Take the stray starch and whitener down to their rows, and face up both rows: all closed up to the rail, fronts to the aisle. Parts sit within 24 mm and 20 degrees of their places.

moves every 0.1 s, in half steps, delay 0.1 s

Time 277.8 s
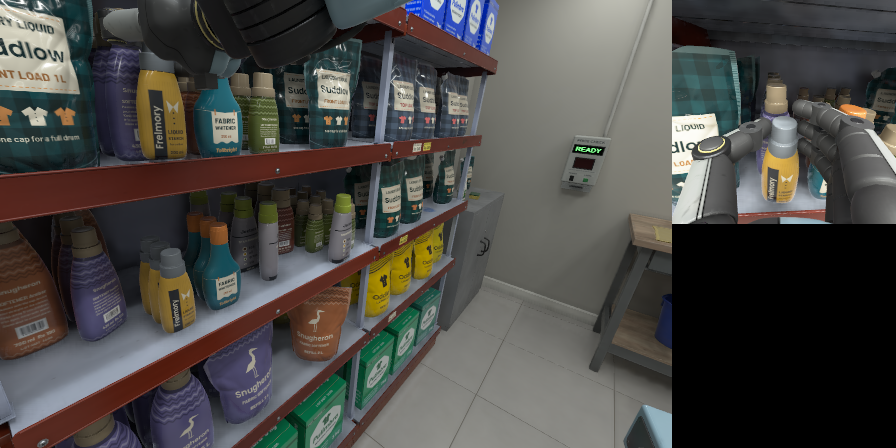C520 R439479376427505569569499573032t500472675i530519676m500527678r470530678e599442307

R547482464500496500500
R546502466500496500500
R541522469500496500500
R533546475500496500500
R525566481500494500500
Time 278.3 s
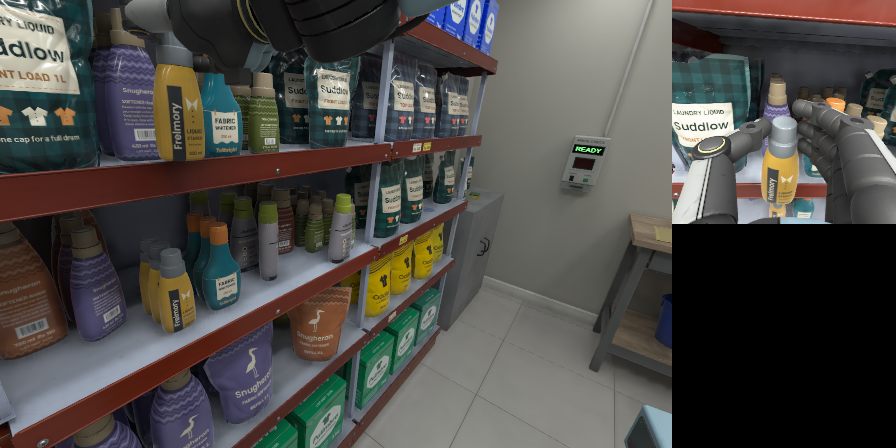C520 R450481368425505566566499575032t500472675i530519676m500527678r470530678e610440302

R516590488
R512606495498496499500
R507614498498494499500
R504614499500494500500
R504614501500496500500
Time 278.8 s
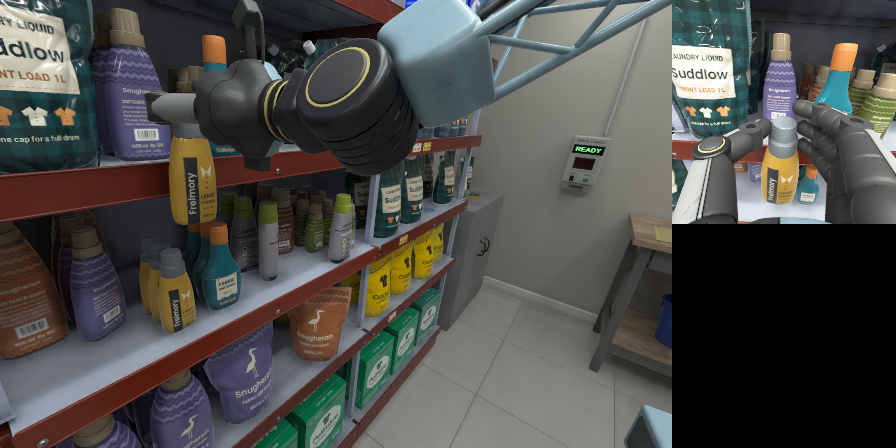C520 R453507366422505562562500578032t500472675i530519676m500527678r470530678e604441305

R499616502500496500500
R496614505500496500500
R495614509500494500500
R490612513
R481610519498496499500
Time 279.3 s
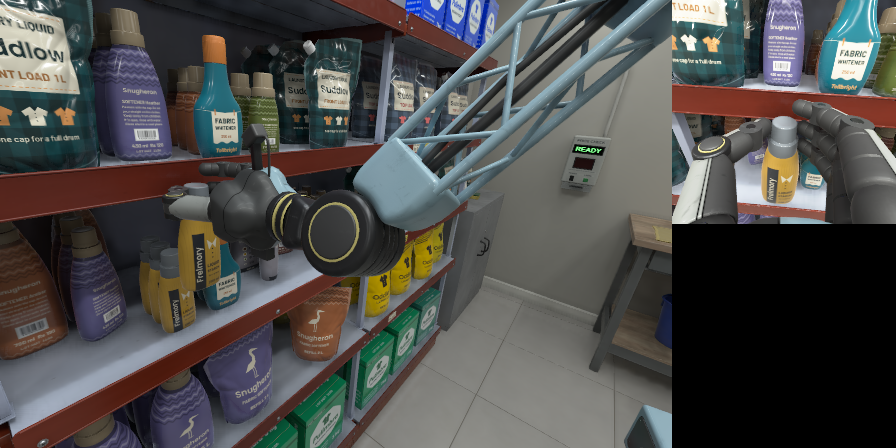C520 R452536367420505559559500581032t500472675i530519676m500527678r470530678e585447314

R470604528498496499500
R463598537500494500500
R458586541
R458570541500496500500
R465546533
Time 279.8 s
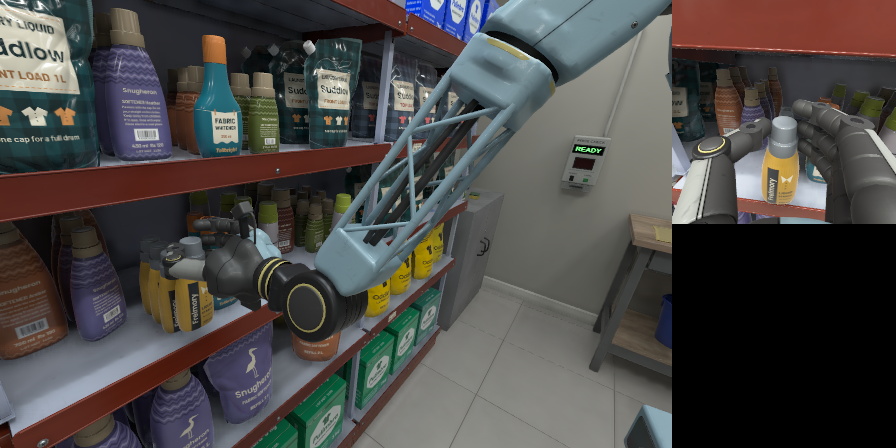C520 R442559376418505556556500583032t500472675i530519676m500527678r470530678e565460326

R476530524
R486522512
R494522506
R497520503
R500518500t500510497m500493498r500491498
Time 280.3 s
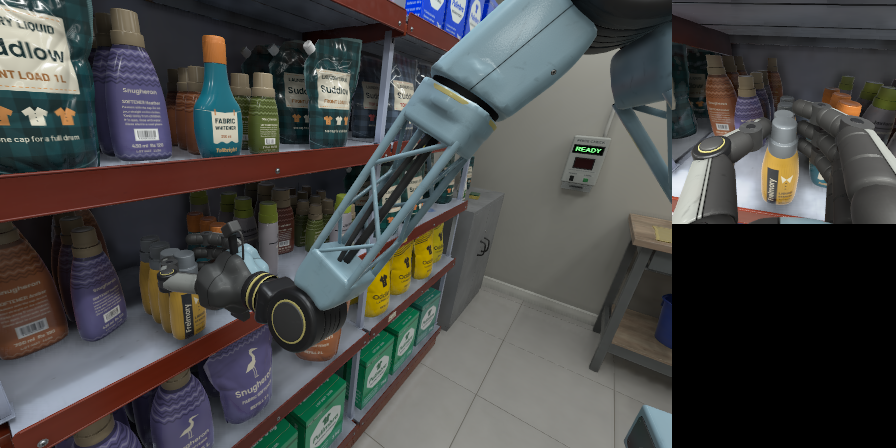C520 R439566380417505556556500583032t500472675i530519676m500527678r470530678e559465330

R499512497t500503499m500498499r500497499
R497504495t500499500m500501500r500501500
Ri500501500
Rt500499500i500502500m500501500r500501500
Rm500501500
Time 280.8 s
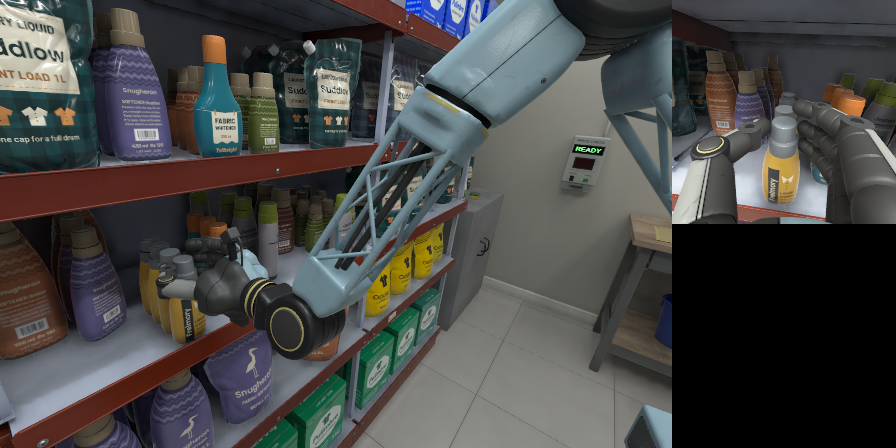C520 R438568379417505556556500583036t500470675i530520676m500529678r470532678e557466330

Rt500497500i500504500m500503500r500503500
Rt500492500i500510501m500506500r500506500
Rt500490500i500513502m500507500r500506500
Rt500493501i500512502r500503500
Rt500497501
R503498499r500499500
